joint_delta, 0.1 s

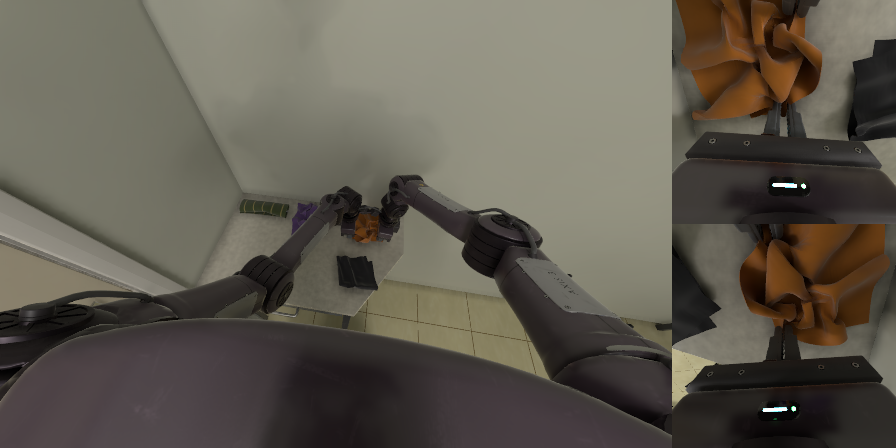R joints 62 6 -90 34 -62 -11 28, 563 -91 814, 1 5 -100, 100 -5 1, 2. L joints 31 -9 -17 45 -17 -75 -53, 562 25 814, 1 -6 -100, -100 -3 0, 9. Torso joints 865. Base. Head 9 57. Camera 125 10 1562, 53 8 -84, 15 -99 0

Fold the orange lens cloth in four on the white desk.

R505525508545487488517498 L489502506530492478503491
